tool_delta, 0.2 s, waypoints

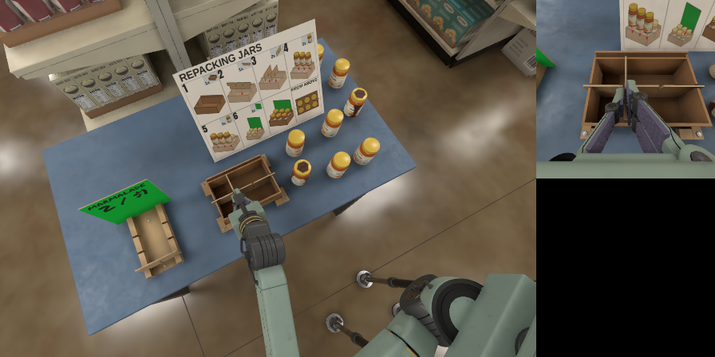R -88 747 200, -33 68 65, 89 1 45, 2. Base. Camera 823, 0 94 33, 100 0 0

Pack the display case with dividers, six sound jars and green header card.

R493500506500500500498
